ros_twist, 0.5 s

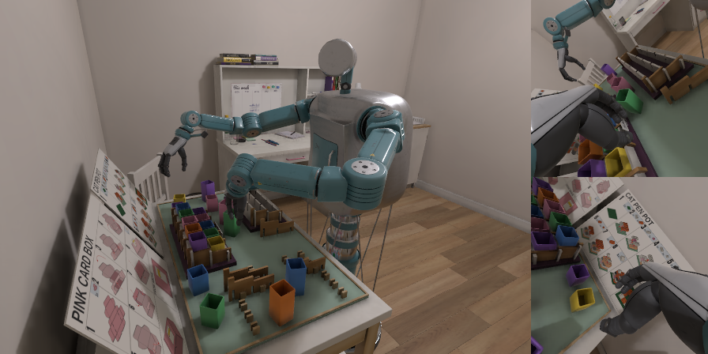R 694 -194 161, 0 0 -100, 83 56 0, 63, tips 15 8 124, 24 85 125, 7 85 125. L 516 190 128, 0 -2 -100, -17 99 -2, 25, tips 15 -27 124, 24 -67 125, 7 -67 125. Base. Camera 651 943 564, -27 -89 -37, -96 28 2

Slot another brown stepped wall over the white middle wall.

right_twist: {linear: {x: 0.000, y: 0.000, z: 0.000}, angular: {x: 0.00, y: 0.00, z: 0.00}}
right_gripper: {position: 0.062}
right_thumb: {thumb_x: 0.000, thumb_y: 0.000, thumb_z: 0.000}
right_index: {index_x: 0.000, index_y: 0.000, index_z: 0.000}
right_middle: {middle_x: 0.000, middle_y: 0.000, middle_z: 0.000}
left_twist: {linear: {x: 0.045, y: 0.249, z: -0.025}, angular: {x: 0.03, y: -0.01, z: 0.00}}
left_gripper: {position: 0.025}
left_thumb: {thumb_x: 0.000, thumb_y: 0.000, thumb_z: 0.000}
left_index: {index_x: 0.000, index_y: 0.000, index_z: 0.000}
left_middle: {middle_x: 0.000, middle_y: 0.000, middle_z: 0.000}
cmd_vel: {linear: {x: 0.000, y: 0.000}, angular: {z: 0.000}}
